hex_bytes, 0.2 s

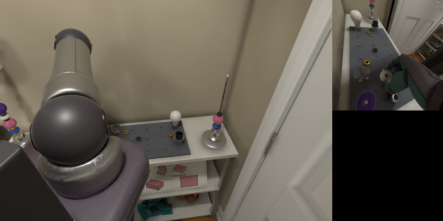R -293 710 668, 18 93 30, 85 0 -53, 22, tips 15 21 124, 16 72 125, 7 44 71, -10 40 63, -21 39 57. Base. Camera 765, 0 64 77, 100 0 0

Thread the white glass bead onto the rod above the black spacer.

9509606A081B7FF7C6EC18017DA8077F88248098008007E68007FF7F27FD8027F1800800800
